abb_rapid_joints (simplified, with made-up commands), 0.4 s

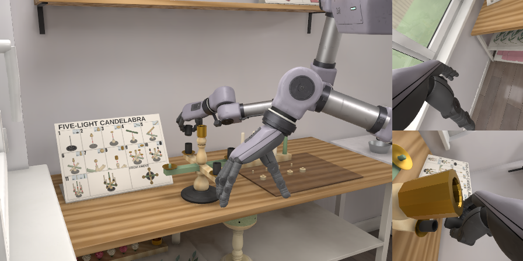R joints 0 9 80 -40 -35 13, 512 -432 234, 17 -62 -77, 98 7 16, 21, tips 14 30 124, 22 65 125, 5 66 125, -12 43 56, -28 40 51. L joints -22 10 132 0 -82 0, 317 326 303, -15 17 -97, -99 4 16, 96, tips 15 12 123, 26 -105 124, 5 -106 125, -16 -106 122, -40 -102 103. Torso joints 790. Base. Camera 384 1024 618, 7 -96 -26, -100 -7 0
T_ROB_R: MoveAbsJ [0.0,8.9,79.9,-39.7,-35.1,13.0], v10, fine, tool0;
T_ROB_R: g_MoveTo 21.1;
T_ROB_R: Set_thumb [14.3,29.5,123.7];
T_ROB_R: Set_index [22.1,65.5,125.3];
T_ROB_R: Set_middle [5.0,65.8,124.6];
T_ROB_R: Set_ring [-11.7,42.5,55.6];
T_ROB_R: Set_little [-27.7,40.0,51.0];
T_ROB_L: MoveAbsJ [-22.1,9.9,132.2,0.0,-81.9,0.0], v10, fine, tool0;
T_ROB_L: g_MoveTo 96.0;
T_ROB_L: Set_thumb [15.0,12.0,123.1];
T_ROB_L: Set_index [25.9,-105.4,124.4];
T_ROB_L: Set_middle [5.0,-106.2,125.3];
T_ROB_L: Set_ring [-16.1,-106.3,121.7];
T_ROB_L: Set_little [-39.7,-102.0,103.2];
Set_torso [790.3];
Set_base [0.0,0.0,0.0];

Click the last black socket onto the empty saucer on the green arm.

T_ROB_R: MoveAbsJ [6.0,-1.2,64.9,-81.9,-29.2,33.4], v500, fine, tool0;
T_ROB_R: g_MoveTo 6.1;
T_ROB_R: Set_thumb [20.7,67.9,104.9];
T_ROB_R: Set_index [20.1,42.8,116.8];
T_ROB_R: Set_middle [5.0,50.4,118.2];
T_ROB_R: Set_ring [-11.6,42.3,55.9];
T_ROB_R: Set_little [-27.5,40.1,50.9];
T_ROB_L: MoveAbsJ [-22.1,9.9,132.2,0.1,-82.0,0.0], v10, fine, tool0;
Set_base [-0.1,-0.1,0.0];
